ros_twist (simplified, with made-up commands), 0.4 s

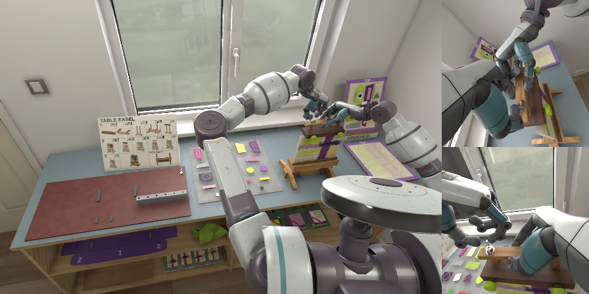R 822 -140 369, -3 71 -71, 99 11 7, 9, tips 23 37 153, 25 76 154, 9 56 79. L 809 -77 399, 0 1 -100, -49 87 1, 5, tips 25 -40 132, 27 -77 134, 9 -54 91. Base. Camera -215 347 1112, 75 0 -67, 2 -100 2

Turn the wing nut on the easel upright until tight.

right_twist: {linear: {x: 0.000, y: 0.000, z: 0.000}, angular: {x: 0.00, y: 0.00, z: 0.00}}
right_gripper: {position: 0.000}
right_thumb: {thumb_x: 0.000, thumb_y: 0.000, thumb_z: 0.000}
right_index: {index_x: 0.000, index_y: 0.000, index_z: 0.000}
right_middle: {middle_x: 0.000, middle_y: 0.000, middle_z: 0.000}
left_twist: {linear: {x: -0.004, y: 0.005, z: -0.001}, angular: {x: 0.00, y: 0.00, z: 1.49}}
left_gripper: {position: 0.004}
left_thumb: {thumb_x: 0.001, thumb_y: -0.009, thumb_z: -0.006}
left_index: {index_x: 0.004, index_y: 0.012, index_z: -0.004}
left_middle: {middle_x: 0.001, middle_y: 0.000, middle_z: -0.004}
cmd_vel: {linear: {x: 0.000, y: 0.000}, angular: {z: 0.000}}
